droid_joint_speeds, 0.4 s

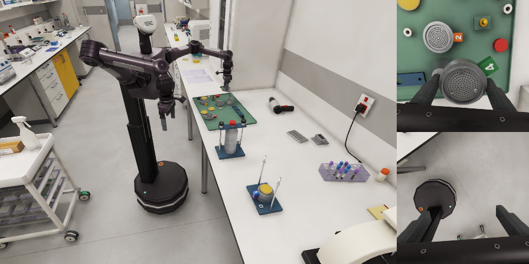R joints 15 134 -8 131 -66 37 130, 324 -377 314, 0 0 -100, 0 -100 0, 110. L joints 99 63 -113 66 -78 10 -68, 509 510 138, 0 0 -100, -32 95 0, 75. Torso joints 859. Base. Camera 697 -1201 901, -20 78 -59, 97 25 -1

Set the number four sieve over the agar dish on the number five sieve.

[0.00, 0.00, 0.00, 0.00, 0.00, 0.00, 0.00, 0.00, 0.50, -0.09, -0.32, 0.46, -0.09, 0.13, 1.74, 0.38, 0.001, 0.000, 0.000, 0.000]
